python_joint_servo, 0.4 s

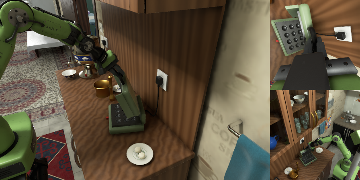R joints -3 30 20 102 16 8 -69, 556 117 292, 65 8 -76, 75 -24 61, 14. Torso joints 302. Camera 279 -627 682, 37 77 -52, 90 -44 -2
arm.servo_j([-0.046, 0.529, 0.352, 1.777, 0.287, 0.135, -1.211])
arm.gripper.move(0.014)
torso.move(0.302)

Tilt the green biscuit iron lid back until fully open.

arm.servo_j([-0.033, 0.643, 0.296, 1.515, 0.261, 0.187, -1.327])
arm.gripper.move(0.012)
